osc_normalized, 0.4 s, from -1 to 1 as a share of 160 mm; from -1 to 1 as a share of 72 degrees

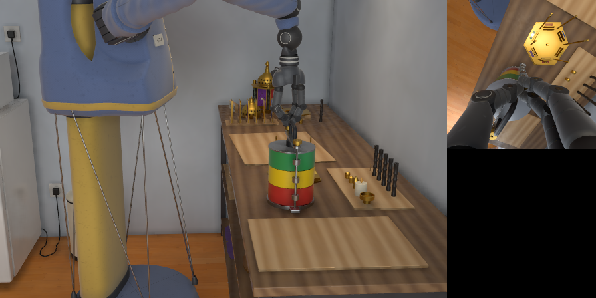R 642 -265 245, 1 -1 -100, 78 62 0, 0, tips 0 -6 175, 15 2 175, -15 1 177. Base. Camera 754 -2024 677, -17 94 -29, 98 18 0

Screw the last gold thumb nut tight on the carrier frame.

[-0.002, 0.016, 0.013, 0.006, 0.000, -0.505, 0.99, 0.000, 0.000, 0.000, 0.000, 0.000, 0.000, 0.000, 0.000, 0.000, 0.000, 0.000, 0.000]
